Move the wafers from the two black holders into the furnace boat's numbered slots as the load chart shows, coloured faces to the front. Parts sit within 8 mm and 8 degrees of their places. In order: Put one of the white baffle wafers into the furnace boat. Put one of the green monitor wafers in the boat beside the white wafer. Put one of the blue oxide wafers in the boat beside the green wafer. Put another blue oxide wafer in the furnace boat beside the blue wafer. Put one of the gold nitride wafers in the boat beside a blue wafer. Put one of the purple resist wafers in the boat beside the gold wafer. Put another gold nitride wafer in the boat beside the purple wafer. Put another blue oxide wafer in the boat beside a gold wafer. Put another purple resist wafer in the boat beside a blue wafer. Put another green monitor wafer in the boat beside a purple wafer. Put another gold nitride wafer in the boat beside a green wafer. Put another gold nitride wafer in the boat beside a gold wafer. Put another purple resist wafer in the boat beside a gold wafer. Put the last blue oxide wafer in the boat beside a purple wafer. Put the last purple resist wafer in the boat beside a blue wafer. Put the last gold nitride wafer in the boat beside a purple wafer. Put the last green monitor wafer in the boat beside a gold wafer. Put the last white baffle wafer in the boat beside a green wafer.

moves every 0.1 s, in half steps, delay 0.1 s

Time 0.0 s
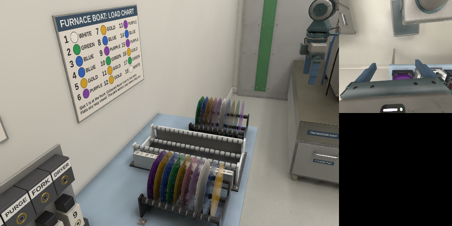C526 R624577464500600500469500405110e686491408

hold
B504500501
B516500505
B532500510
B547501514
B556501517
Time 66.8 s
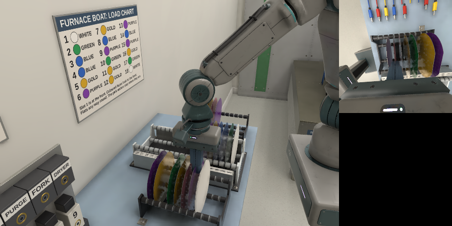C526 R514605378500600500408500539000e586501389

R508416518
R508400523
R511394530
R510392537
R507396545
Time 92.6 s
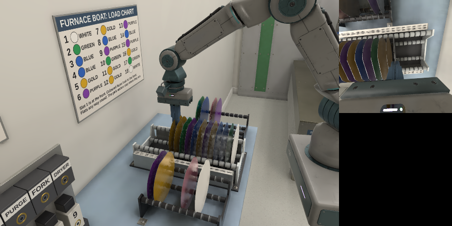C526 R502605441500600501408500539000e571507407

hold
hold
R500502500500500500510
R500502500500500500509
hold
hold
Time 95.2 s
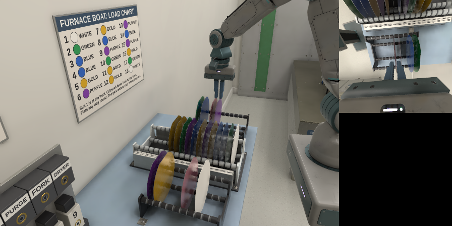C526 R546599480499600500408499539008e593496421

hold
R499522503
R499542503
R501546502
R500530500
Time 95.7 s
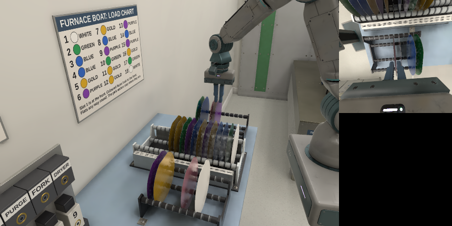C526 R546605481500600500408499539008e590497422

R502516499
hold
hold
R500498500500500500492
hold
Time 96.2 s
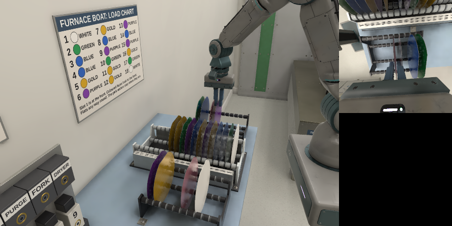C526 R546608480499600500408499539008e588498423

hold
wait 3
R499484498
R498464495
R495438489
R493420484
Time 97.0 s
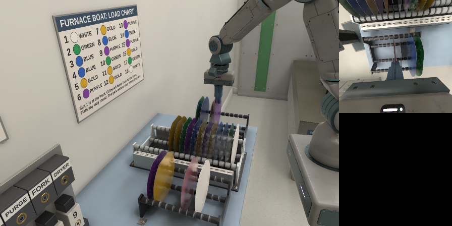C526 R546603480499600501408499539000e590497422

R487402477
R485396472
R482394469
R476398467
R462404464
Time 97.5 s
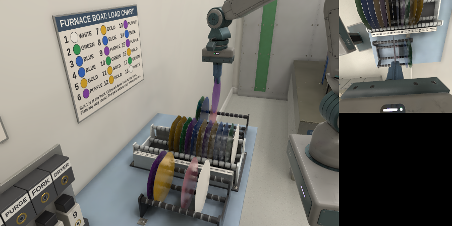C526 R543578473499600501408499539000e602492417

R447416460
R426436457
R412456456
R401480457
R398498458
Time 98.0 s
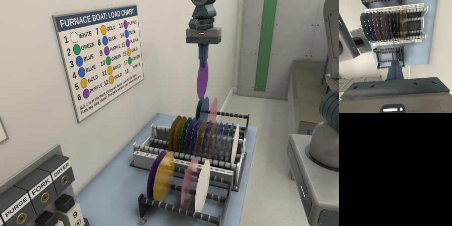C526 R526560463500600501408499539000e600493415

R400518458
R405534455
R422556454
R439574453e449526479
R462590456
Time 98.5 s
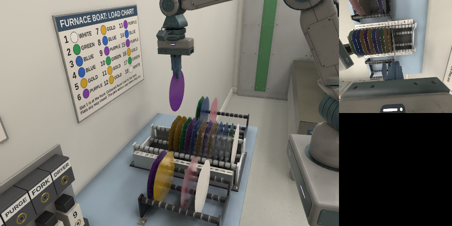C526 R503568452500600501408500539000e581500413

R477598460
R488600468
R492594477
R493578485
R498560490
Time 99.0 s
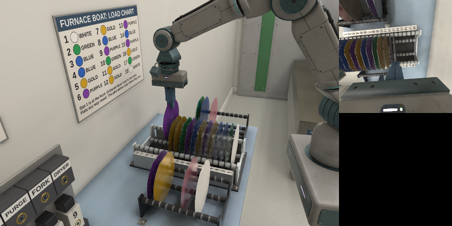C526 R498592444500600501408500539000e573505408

R500538496
R500520500
hold
R500500500
hold
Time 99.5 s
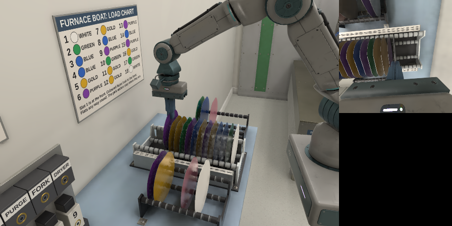C526 R497599443499600501408499539000e570507408

hold
hold
R501516502
R501532502
R500536500
R500526500
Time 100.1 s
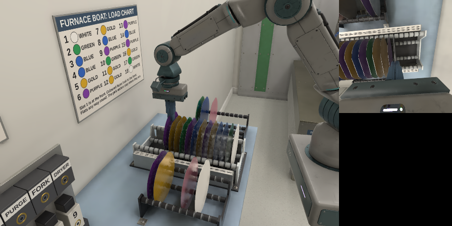C526 R498602443499600501408499539000e569508408

R500512500
hold
R500502500
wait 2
R500502500500500500510
R500502500500502500509
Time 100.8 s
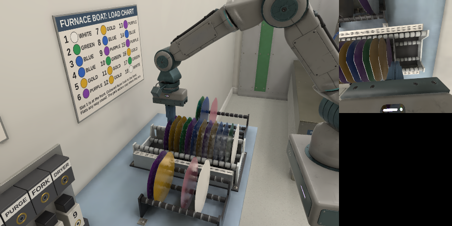C526 R497606443499600501408499539000e568509408

hold
R500500500500500500500
hold
hold
R500472500
R503448503
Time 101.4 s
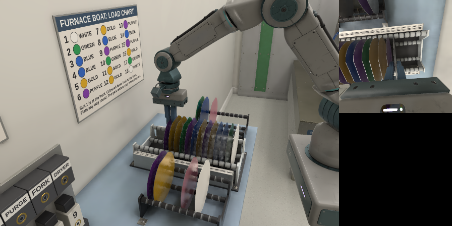C526 R497606443499600501408499539008e567509408

R520434524
R539444548
R556462571
R565482580
R569494585
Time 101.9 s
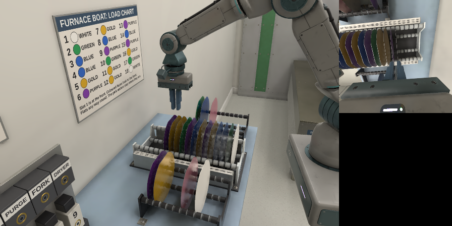C526 R504593451499600501408499539008e575504411

R570498587
R572500586
R571504584
R568510581
R561516576498500501500
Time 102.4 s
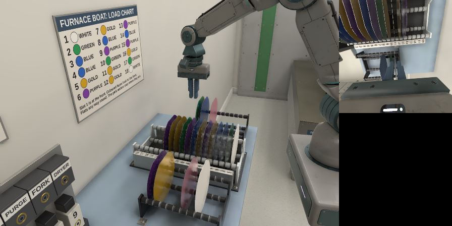C526 R522593472499600500408499539008e582500419

R549522559
R534526542
R518522520
R506516508
hold
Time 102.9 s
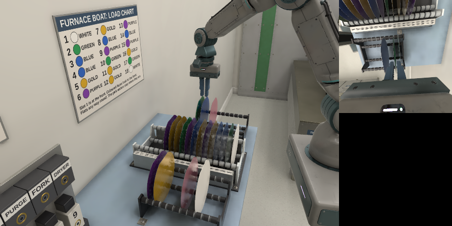C526 R533598486499600500408499539008e582501426

R500504500
hold
hold
hold
R502520499
R502538499
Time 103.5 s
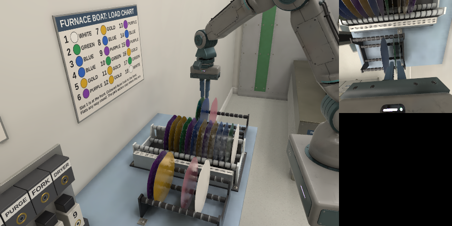C526 R533599486499600500408499539008e582502426

R502542499
R500530500
R502516499
hold
hold
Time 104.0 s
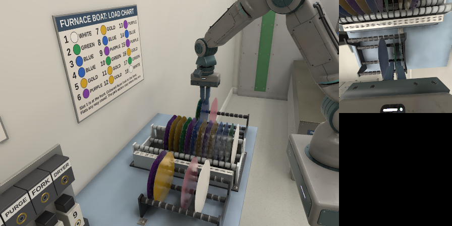C526 R533607486499600500408500539008e579504427

R500498500500500500492
hold
hold
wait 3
R499484498
R498464495
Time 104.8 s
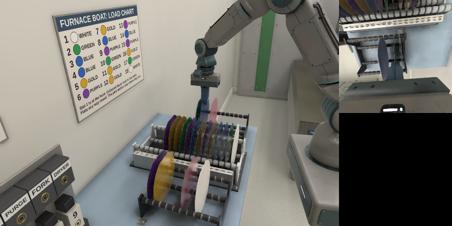C526 R533607486499600500408499539000e579504427

R494436487
R491418480
R488402474
R484394470
R480394465
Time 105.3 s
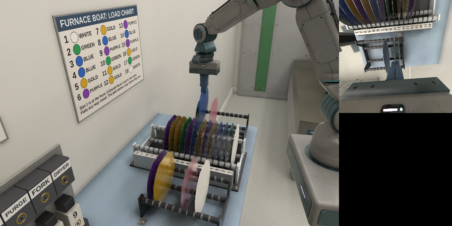C526 R532591482499600500408499539000e586499423

R472398462
R458410455
R441424448
R423450442
R412474441
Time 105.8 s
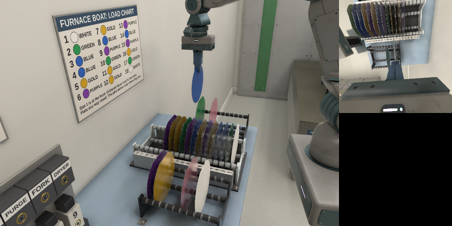C526 R523566472499600500408499540000e590496418

R407498439500498500500
R410518437
R421544437
R436566441e451528474
R455584448e462524473
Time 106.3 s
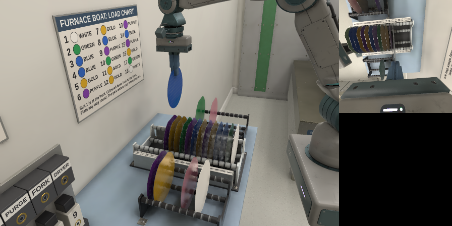C526 R501567457500600500408499539000e577503415

R472594453
R484598464500502500500
R490594474
R494580481
R498562490501500502500
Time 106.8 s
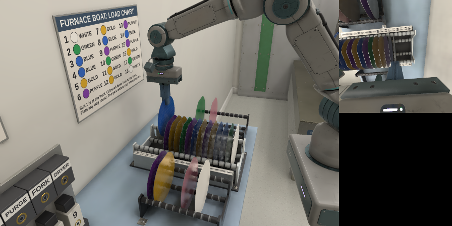C526 R493590446500600500408500540000e569508410

R501536497
R500520500
hold
hold
hold
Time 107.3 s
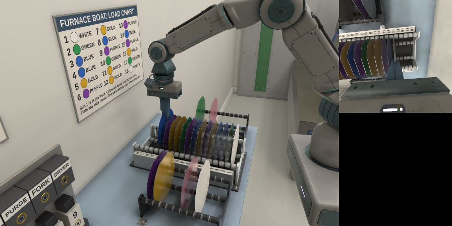C526 R493599444499600501408499539000e566510409

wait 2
R501516502
R501532502
R501536502
R500524500
R502512499
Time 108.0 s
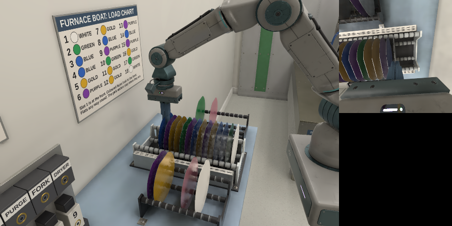C526 R493604445499600500408499539000e565511409

hold
hold
hold
R500502500500500500510
R500502500500500500509
hold
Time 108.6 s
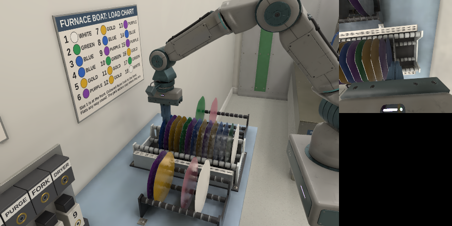C526 R493605444499600501408499539010e565512409

hold
hold
hold
R500474500
R500448496
R497434469
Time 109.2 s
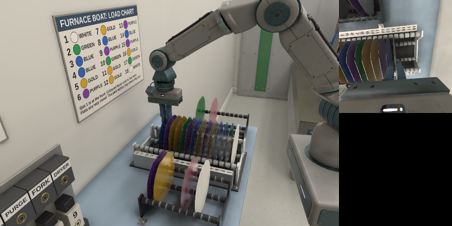C526 R493604444499600501408499539008e565511409

R493444440
R488464411
R489482398499500498500
R489494389
R487498389
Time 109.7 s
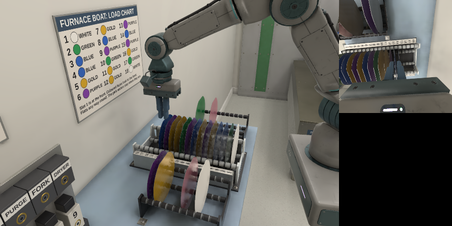C526 R491593429499600500408499539008e570507403

R487500389
R488504391
R490512395
R491518403
R492522425
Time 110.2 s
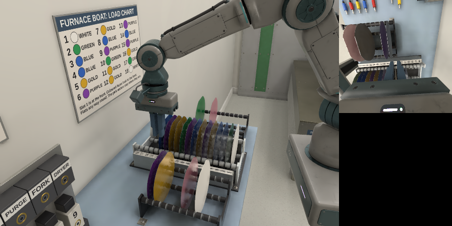C526 R489593401499600500408499539008e571509392

R494524448
R497522473
R500516489
hold
hold
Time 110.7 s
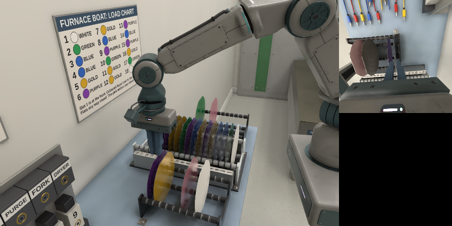C526 R487598389499600500408499539008e569511387

hold
R500522500
R502542499
R502546499
R501530502
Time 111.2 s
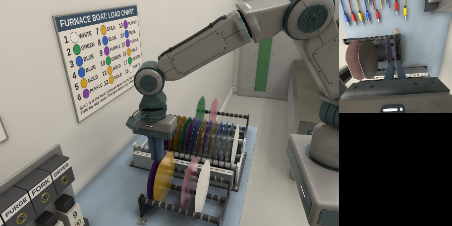C526 R487604389499600500408499539008e568512387

R501514502
hold
hold
R500500500500500500492
hold
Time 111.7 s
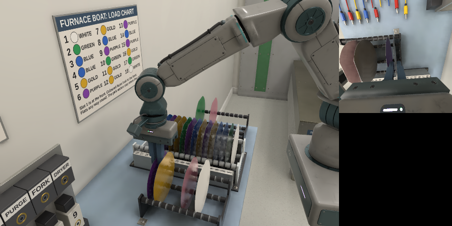C526 R487607389499600500408499539008e567513386

hold
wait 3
R502484504
R502464505
R505436511
R508416518
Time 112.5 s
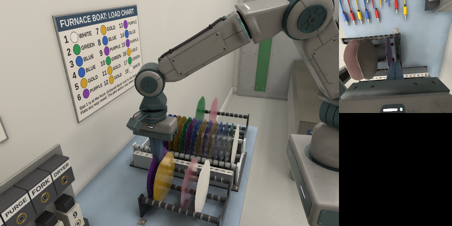C526 R488602389499600500408499539000e568512387

R509402525
R511394530
R510394537
R507396545
R501408561
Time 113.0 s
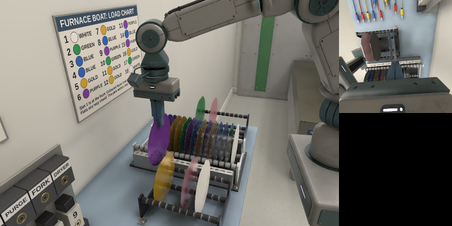C526 R490577397499600500408499540000e576506392

R495424577
R487448593
R481472603500498500500
R477498609
R479520608
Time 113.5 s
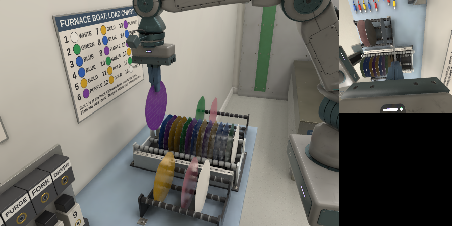C526 R488563419499600500408499539000e574505400

R488542600
R496564589
R508584571
R514594555
R517598538
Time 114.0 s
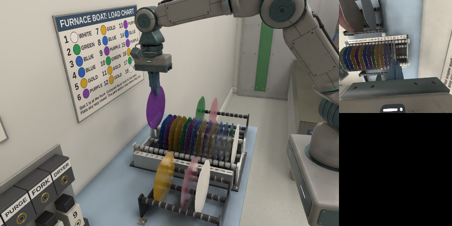C526 R486577441499600500408500539000e567510409

R513594529
R508580518
R505560511
R503538503
R502520499
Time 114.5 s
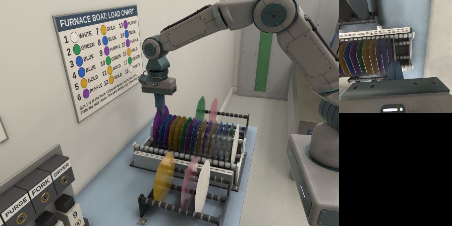C526 R489598446499600500408499539000e564512411

R500508500
hold
hold
R500498500
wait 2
R500516500
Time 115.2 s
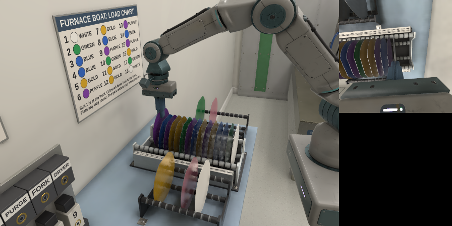C526 R489599446499600500408499539000e563513411

R500532500e488512492
R500536500
R500526500
hold
hold
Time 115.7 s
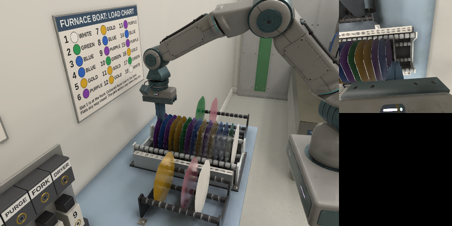C526 R488605446499600500408499539000e561515410

hold
R500500500502500499510
R500500500500500500509
hold
R501500502
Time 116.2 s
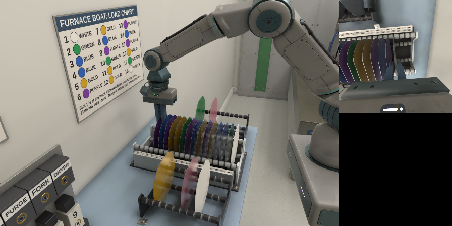C526 R489606446499600500408499539008e561515410

hold
hold
hold
R500472500
R499446494
R501434464
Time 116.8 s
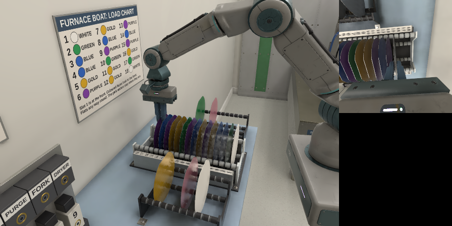C526 R488602446499600500408499539008e561515410

R504446432
R504464402502500499500
R504482388
R506496383
R505498384
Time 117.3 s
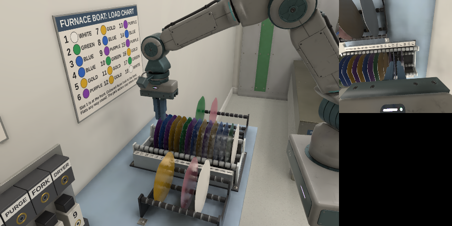C526 R490593426499600501408499539008e569509402

R506500383
R505504386
R505510390
R505516399
R505522419
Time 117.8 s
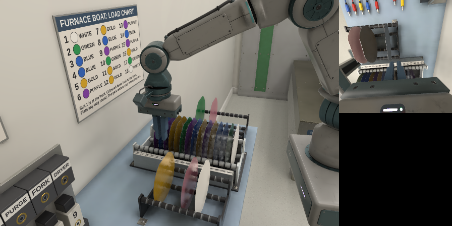C526 R491594397499600501408499539008e573508391

R505526443
R502522471
R500514489
R499506498
hold
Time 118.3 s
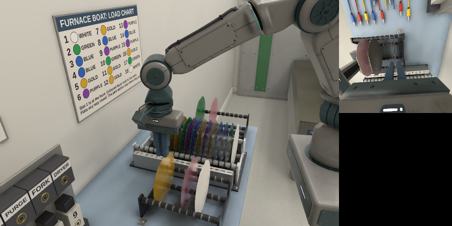C526 R491599387499600501408499539008e573509386

hold
hold
R501520502
R501540502
R501546502
R502532499
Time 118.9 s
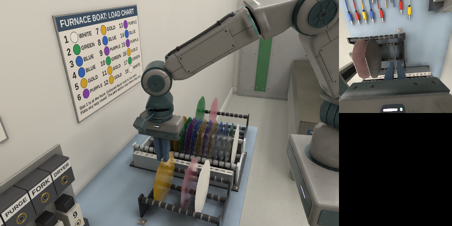C526 R492604387499600501408499539008e572510386

R503516501
R500504500
hold
R500498500500500500492
hold
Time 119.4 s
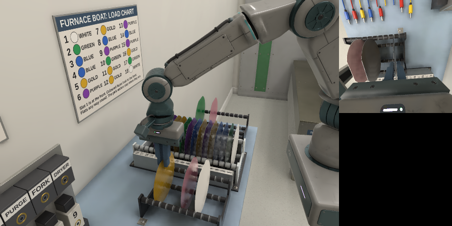C526 R492607387499600501408499539008e570511385

hold
R500500500
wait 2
R501484502
R502464504
R505436511
R507418516
